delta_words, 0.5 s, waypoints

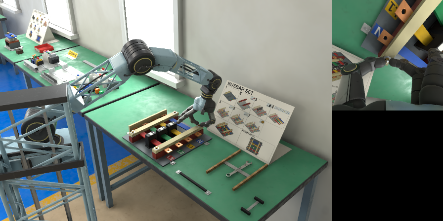R 141 996 1585, -20 98 6, -95 -21 25, 7, tips 0 -17 158, 30 111 168, 0 14 161, -30 110 168. Base. Camera 1066, -2 49 87, 100 4 0

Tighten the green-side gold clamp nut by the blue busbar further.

R up 1 cw 19 close 7t500515491i500489506m500477485r500489506
